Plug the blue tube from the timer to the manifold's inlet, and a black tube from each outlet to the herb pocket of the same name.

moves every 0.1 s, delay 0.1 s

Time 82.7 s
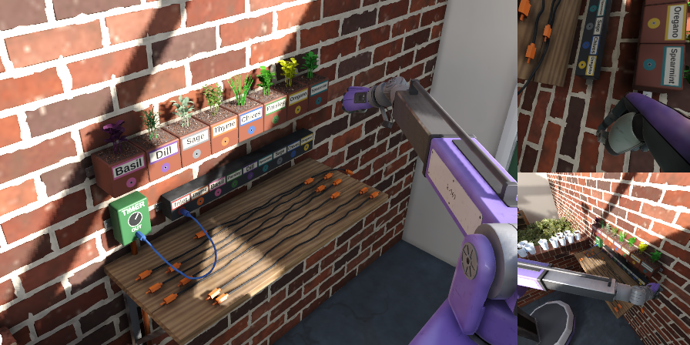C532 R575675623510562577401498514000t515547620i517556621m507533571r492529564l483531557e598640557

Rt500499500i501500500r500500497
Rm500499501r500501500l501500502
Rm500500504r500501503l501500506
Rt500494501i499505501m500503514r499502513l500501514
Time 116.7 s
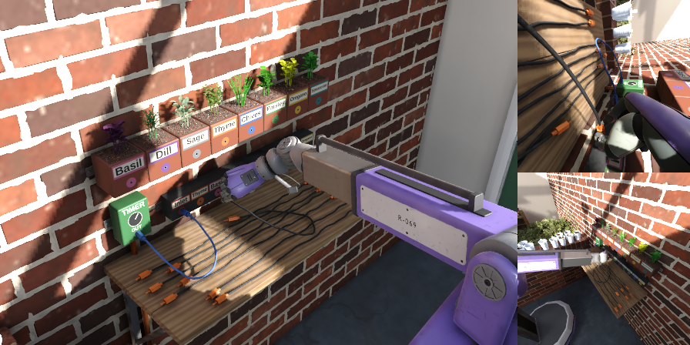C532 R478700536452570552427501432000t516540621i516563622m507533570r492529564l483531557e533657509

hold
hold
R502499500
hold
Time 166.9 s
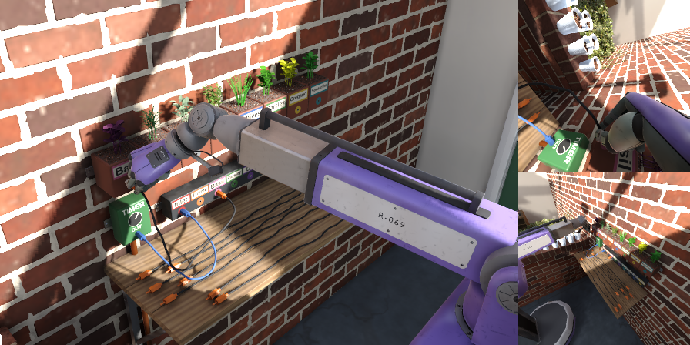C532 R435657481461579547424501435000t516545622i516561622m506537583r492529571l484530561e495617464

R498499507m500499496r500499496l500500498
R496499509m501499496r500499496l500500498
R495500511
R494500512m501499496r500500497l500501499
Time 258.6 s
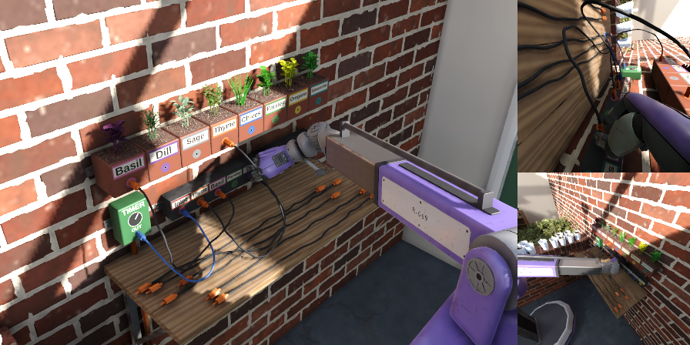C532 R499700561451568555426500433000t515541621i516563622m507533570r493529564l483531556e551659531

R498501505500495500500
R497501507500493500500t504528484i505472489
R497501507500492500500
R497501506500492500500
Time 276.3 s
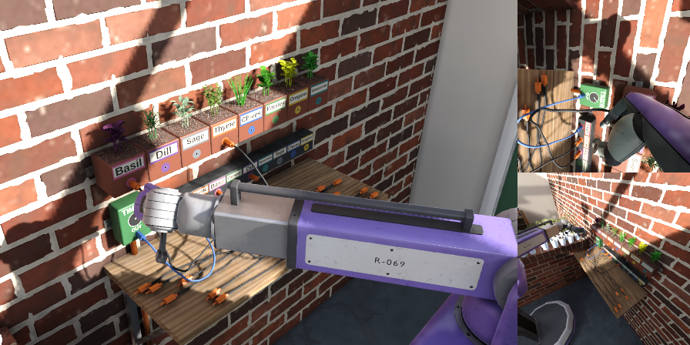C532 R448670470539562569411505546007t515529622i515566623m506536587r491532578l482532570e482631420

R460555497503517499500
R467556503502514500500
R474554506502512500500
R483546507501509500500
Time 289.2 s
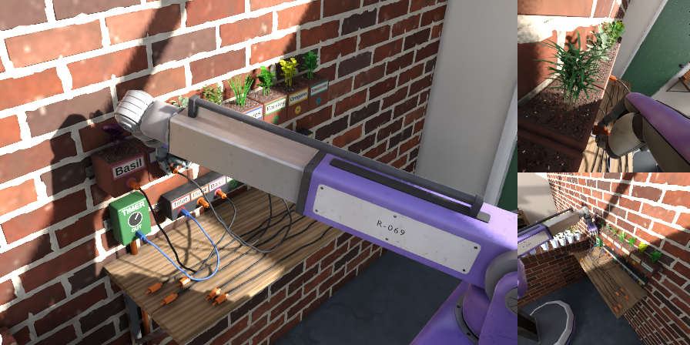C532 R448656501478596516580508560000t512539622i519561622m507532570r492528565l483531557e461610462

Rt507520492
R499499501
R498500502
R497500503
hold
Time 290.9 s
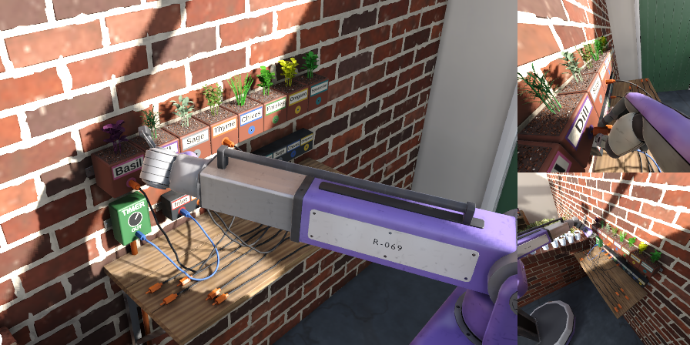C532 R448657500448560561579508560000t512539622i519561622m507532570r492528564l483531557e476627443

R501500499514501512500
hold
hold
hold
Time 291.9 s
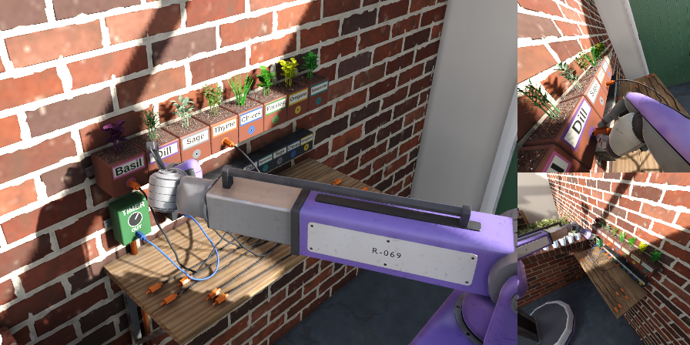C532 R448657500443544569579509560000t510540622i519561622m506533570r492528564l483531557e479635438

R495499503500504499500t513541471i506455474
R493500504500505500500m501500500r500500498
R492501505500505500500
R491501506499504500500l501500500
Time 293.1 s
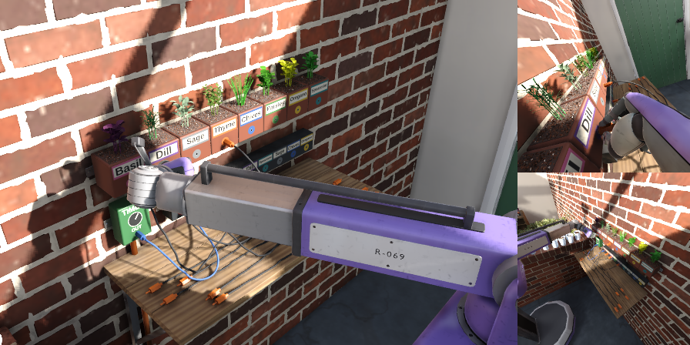C532 R445656502452545575586508550000t504548617i517564623m507533570r492529565l483531557e468634440

hold
hold
R498504504t517528483i507457478m500499499
R504503501t516524487i506461483
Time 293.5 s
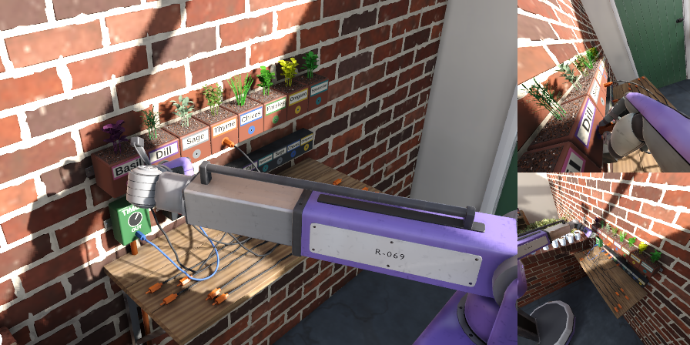C532 R445656502452545575586508550000t503548617i517564623m507533570r492529565l483531557e468634440

R505503500t515522489i505464485
Rt514522489i504467486
Rt513516493i502476492m500500503r499500502l500500502
Rt512500500i500492498m500500508r499499506l500500505
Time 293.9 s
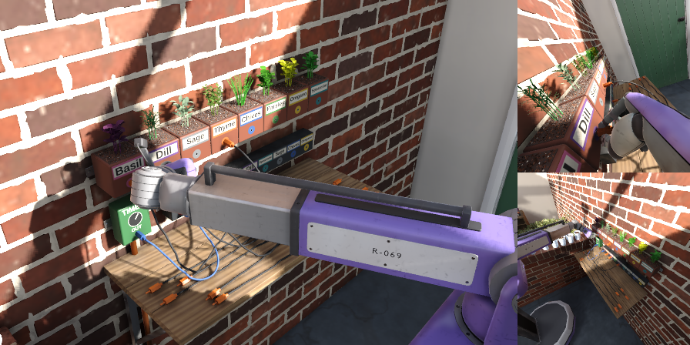C532 R446656502451545575586508551000t504543619i518561622m507533570r492529564l483531557e471634440

Rt511488502i496504500m500502511r499502510l500501512
Rt511486503i492508501m500503514r500501507l500501508
Rt509488501i494507500r500502506
Rt506490501i496505500m500502507r500502506l500501502
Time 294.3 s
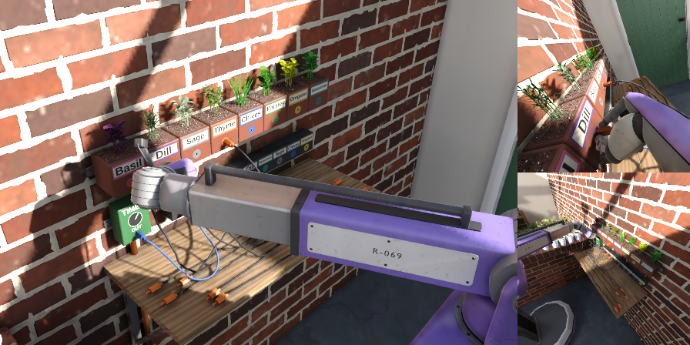C532 R446657501451545575585508551000t513535621i516565623m507535582r492530574l483531566e471634440

Rt505490502r499502506l500501502
Rt505491502i499500500r499502506l500501505
Rt504491503i500498500
Rt504491503
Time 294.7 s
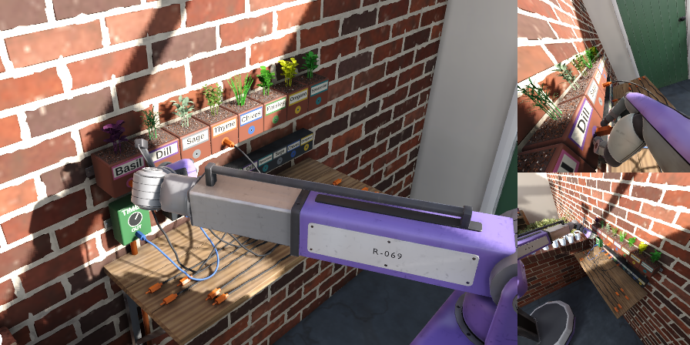C532 R446657501451545574585508551006t515532620i515568623m507536587r491532580l483532568e471634439

Rt504491503i500498500r500501500
R500500502499499500500t504490503r500500499
R501500501496496496500r501500498
R504499499491492492500r501499498
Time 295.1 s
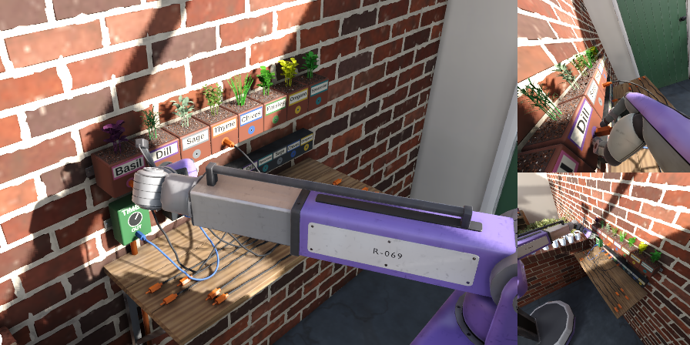C532 R446657501450546574585508552006t515531621i515566623m507536587r491533581l482533571e472634439

R505499498488489490500r500499497
R507498498487488490500
R507498497488488490500t498503500i500499500
R508497496488488490500t497507499
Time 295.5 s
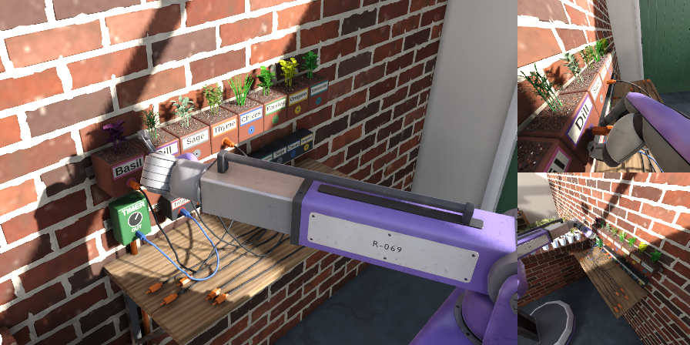C532 R448657500448562558578506563014t519522624i515566623m507536587r491532579l482532571e476628441

R507497496488488489500t497507498
R507497496488488489500
R507498496488489490500t499502499
R507498497488489490500
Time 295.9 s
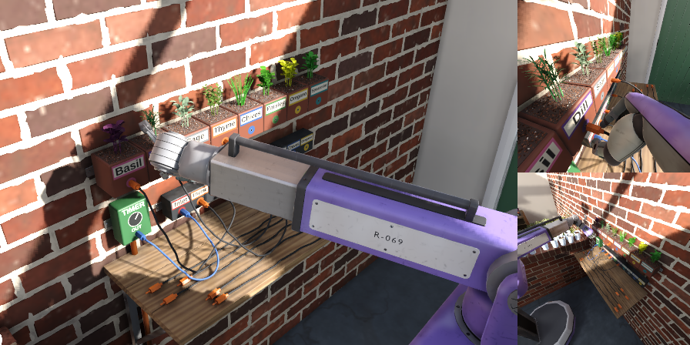C532 R450657497450577539568507573007t516529622i515566623m507536587r491532579l482532571e481621445

R505498499492493494500
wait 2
R501499500500500500500t500501500i500498500
Rt500504500i501495499
hold
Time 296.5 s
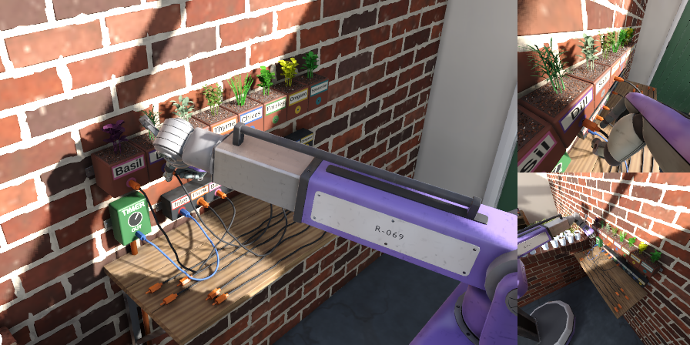C532 R451657496453584528562509578006t515529622i515565623m507536587r491532579l482532571e482617448

R502499500t500505500
Rt499504500i499504501
Rt500504500i499508501
Rt500504500
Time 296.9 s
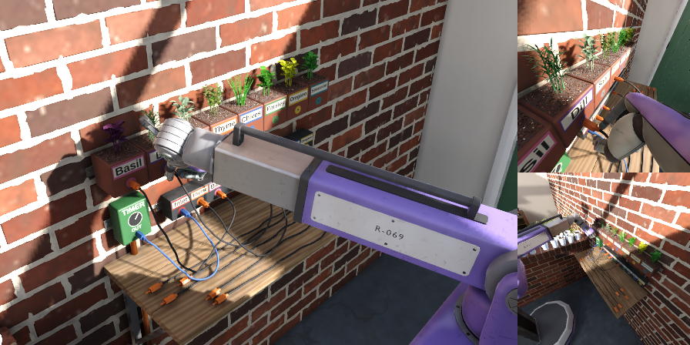C532 R451657496453584528562509578000t515534622i516562622m507536587r491532579l482532571e482617448

Rt500504500
Rt500504500
Rt500504500
Rt500504500
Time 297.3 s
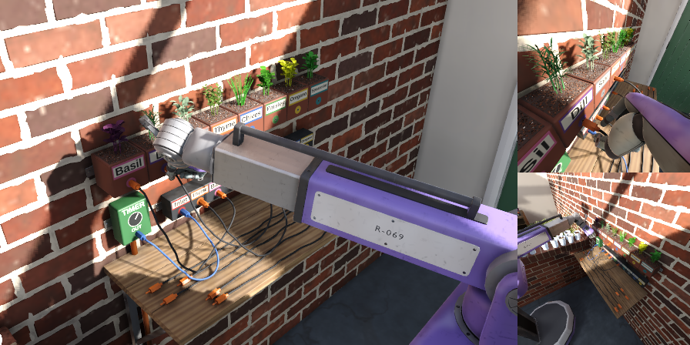C532 R451657496453584528562509578000t515539622i515569623m507536587r491532579l482532571e482617448

Rt500504500
Rt500505500
Rt500504498i501493499m500499498r500499497l500500499
Rt499502499i500497500m500499499r500499499l500500501
Rt499504499i500495499l500500501
Rl500500501
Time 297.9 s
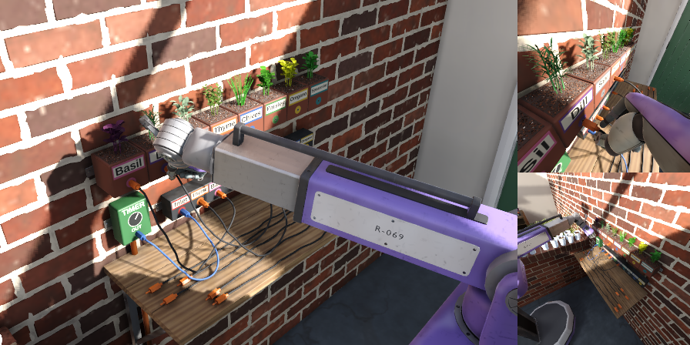C532 R451657496453584528562509578000t516541622i516565623m507537587r491531578l482532570e482617448

hold
Ri500501500
Ri500502501
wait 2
Ri500498500
Ri501496499
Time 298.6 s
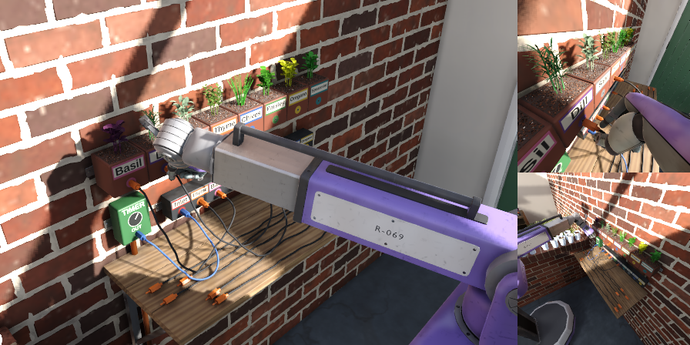C532 R451657496453584528562509578000t515540623i516565623m506537587r491531579l482532571e482617448

Ri501495499
Ri500498500
Ri499503501
Ri499503501
Ri500499500
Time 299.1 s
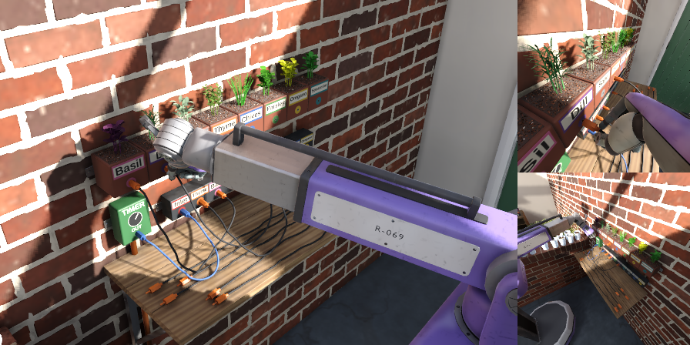C532 R451657496453584528562509578000t515540623i516563622m506537587r491531579l482532571e482617448

Ri501496499
Ri501495499
hold
Rt500505497i499501500m500499499r500500498l501500500
Rt500506497i499500500m500498496r500499496l501500497
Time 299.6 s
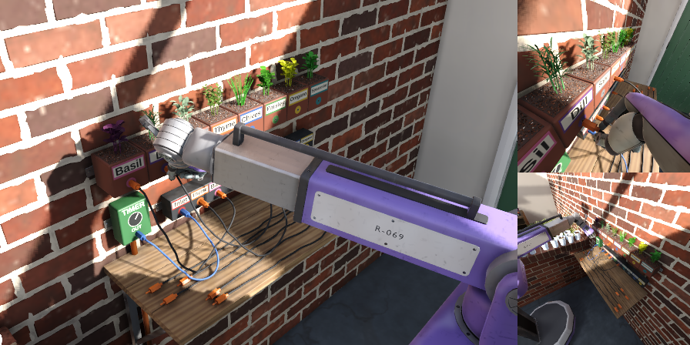C532 R451657496453584528562509578000t515540623i516560622m506537587r491531579l482532571e482617448

Rt500509496i500497500
Rt501515493i502489497m500498496r501499496l501499496
Rt501510496i501493499m500498496r501499496l502499496
R501498501t500511496i501493498m500498496r500499496
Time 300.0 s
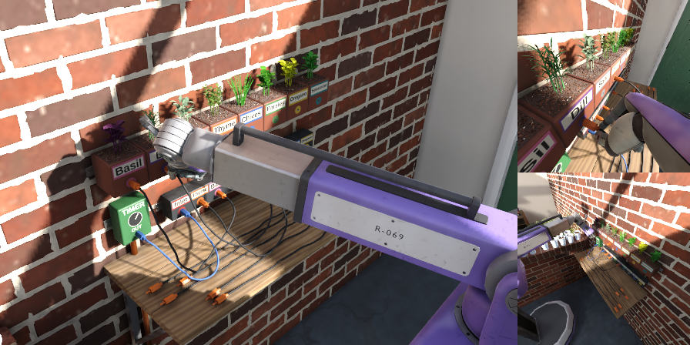C532 R451657496453584528562509578000t516542621i516559622m506537585r492530575l482531567e482617448

R499497502m500498496r500499496l502500496
R497497503t500512496i501492498m500498496r500499496l501500496
R495498505t501513495i501490497m500498496r500499496
R494500506t502515494i502488497m500499496r500499496l500500496
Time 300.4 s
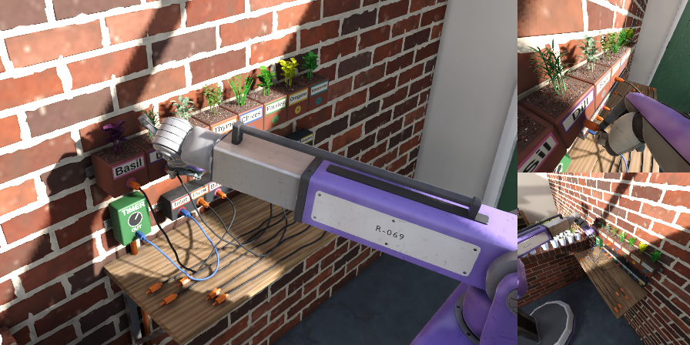C532 R451657497453584528562509578000t515543621i516560622m506536582r492529572l484531562e482617448

R493500506t503517493i502485496m501499496r500499496
R492501507t504519492i503483495m501499496r500499496l500500497
R491501507t505522490i503480493m501499496r500500496
R490501508t506523489i504479493m500499496
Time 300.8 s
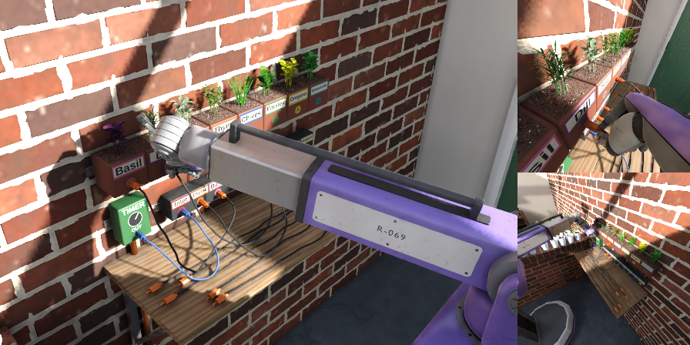C532 R450656497454584528563509577000t512543621i516560622m506537581r492528567l483531558e480617449

R490501507
Rm500499496r500501498
hold
R490500508
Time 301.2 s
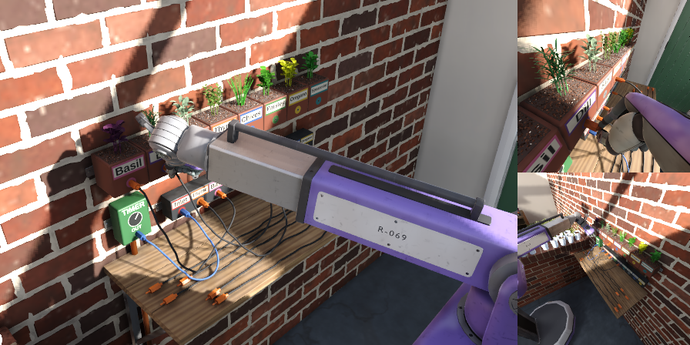C532 R450657498454584528564509577000t513545621i519561622m506537578r492528565l483531557e479617450

Rm500499497r500500498
hold
hold
Rm501498498
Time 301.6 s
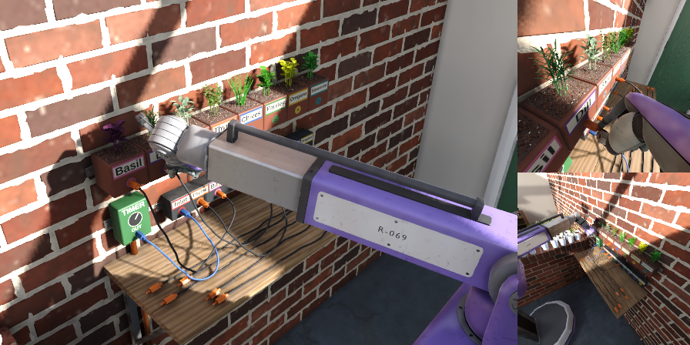C532 R450657498455585528564509576000t513545621i519561622m506537576r492529564l483531557e479617450

hold
R494499505
R502499500m500498498
R508498498
R509498497
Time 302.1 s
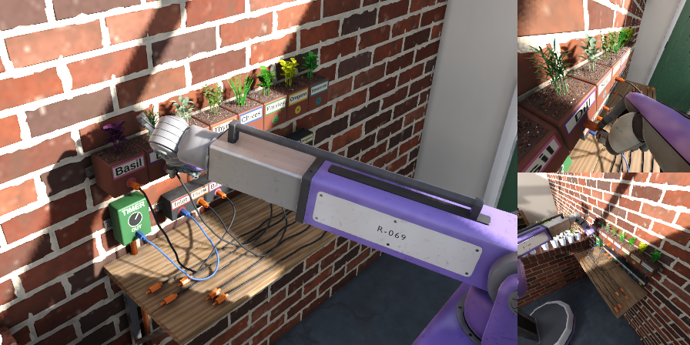C532 R450657497454584528564509577000t514545621i520561622m507536575r492529564l483531556e480617449

R508497497t502519491i498480493m500499499r499500500l500500502
Rt500506496i497488496m500500505r499501505
R505497498t498491500i494502500m500500509r499503508l500500508
Rt498486500i496507501m500501508r499502510l499501512
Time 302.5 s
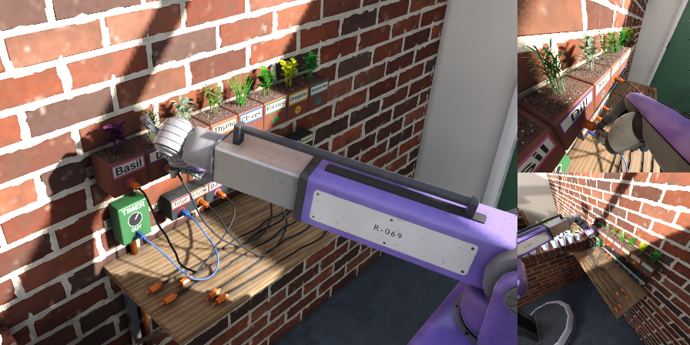C532 R451657497453584528562509578000t517544622i520559622m507535574r492528565l483531557e483617448

Rt497486500i496509501m500501506r500501507
Rm500502505r500501503
R502496500t500496500i500502500r500501503
R505489499l501501502
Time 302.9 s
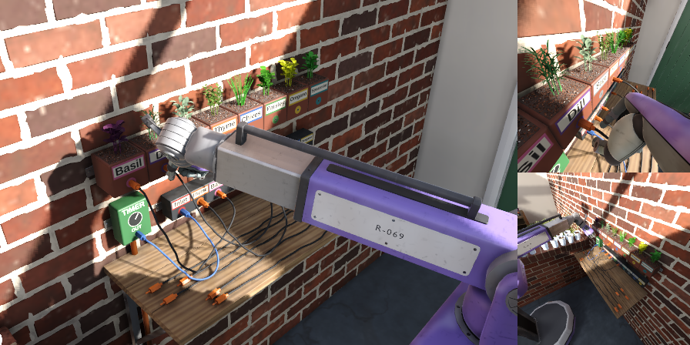C532 R452657496453584528562509578006t515529622i515566623m507536584r492531576l482531568e483617448

R511479497500499499500t500501500i500499500r500500502
R518469497500498497500
R528465503501495493500
R539466513501491488500l500500501
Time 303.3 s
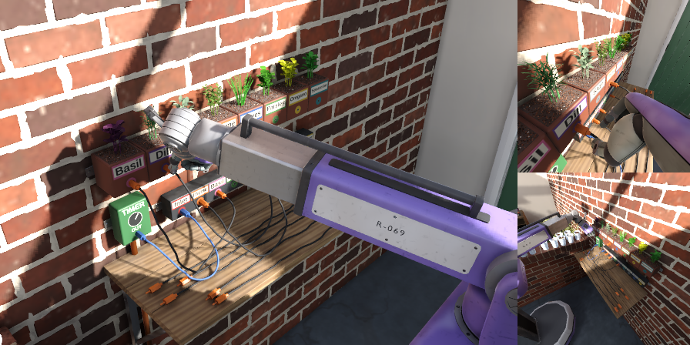C532 R456650495454585527561508579007t515529622i515566623m507537586r491532578l482532570e486611447

R547476524502487483500
R548489531502485480500
R547501536503483478500
R545509538503483477500
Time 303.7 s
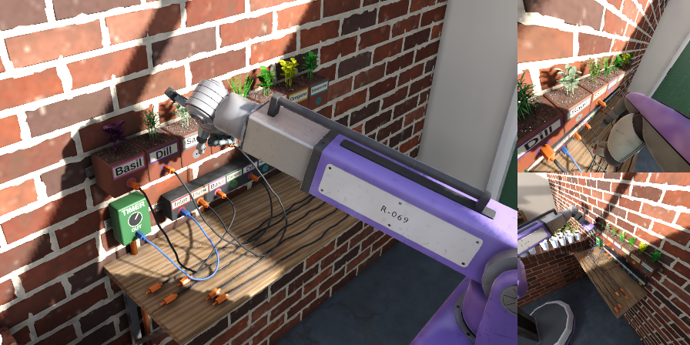C532 R472641503468592523549495587007t515529622i515566623m507537586r491532579l482532570e498603453

R543515540503482476500
R541520541503482476500
R540523541503483477500
R540526541503483477500
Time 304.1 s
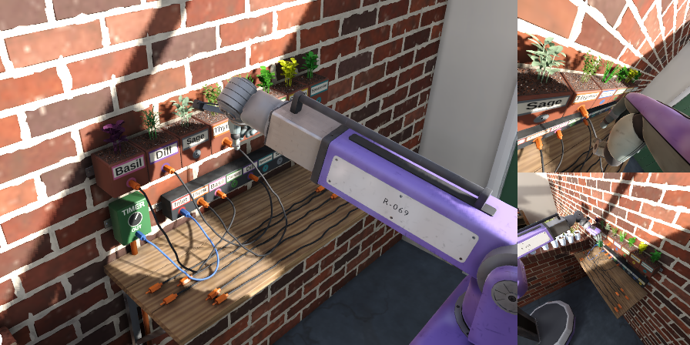C532 R489646518493597521523481595007t515529622i515566623m507537586r491532579l482532570e509608464

R539527541503483477500
R538528541503483477500
R538530542503482477500
R538531541503482477500
